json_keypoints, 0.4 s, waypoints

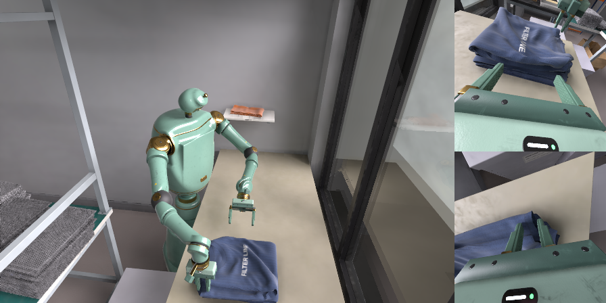R 572 -525 889, 9 -5 -99, -91 -40 -6, 29. L 516 -150 920, 43 -81 -41, -88 -47 0, 105. Base. Camera 1045 -1051 1877, -50 73 -47, 82 57 1
{"right": {"points": [561.1, -519.8, 1008.8, 594.4, -515.5, 891.0, 549.3, -535.5, 887.9]}, "left": {"points": [464.5, -53.4, 968.6, 460.6, -179.4, 919.7, 570.7, -121.2, 919.6]}, "base": [0.0, 0.0, 0.000]}

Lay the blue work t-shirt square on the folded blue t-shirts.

{"right": {"points": [560.7, -519.7, 997.7, 594.3, -515.4, 880.0, 549.2, -535.4, 876.8]}, "left": {"points": [464.4, -53.3, 968.7, 460.4, -179.3, 919.9, 570.6, -121.1, 919.8]}, "base": [0.1, 0.0, 0.000]}
